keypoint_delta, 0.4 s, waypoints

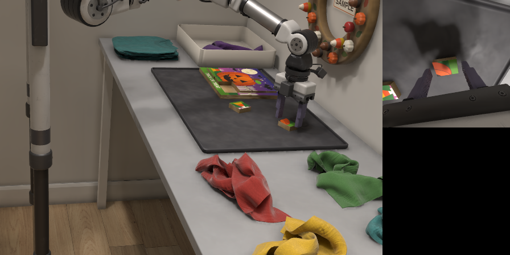R 347 628 1547, 0 100 0, 65 0 -76, 62. Base. Camera 663, 4 41 91, 99 -11 0

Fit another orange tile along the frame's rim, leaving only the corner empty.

R500506501501501499501500499 B500500500
